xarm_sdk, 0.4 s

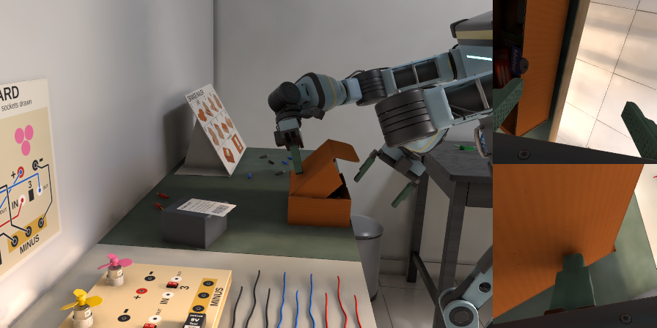R 566 28 899, -23 52 -82, 12 85 51, 0. L 361 15 848, 54 1 -84, -84 -1 -54, 110. Base. Camera 555 1207 1232, 12 -96 -26, -99 -13 1
right.set_servo_cartesian([566.4, 28.5, 898.7, 148.1, -15.3, -178.9])
right.set_gripper_position(0)
left.set_servo_cartesian([360.9, 14.5, 848.3, -147.4, 0.1, -89.2])
left.set_gripper_position(847)
base.move(0.0, 0.0, 0.0)

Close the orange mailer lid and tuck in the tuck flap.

right.set_servo_cartesian([563.5, 28.6, 895.9, 147.9, -12.8, -178.9])
left.set_servo_cartesian([336.5, 20.0, 867.2, -163.1, -12.5, -81.3])
left.set_gripper_position(546)
base.move(-0.1, 0.0, 0.0)
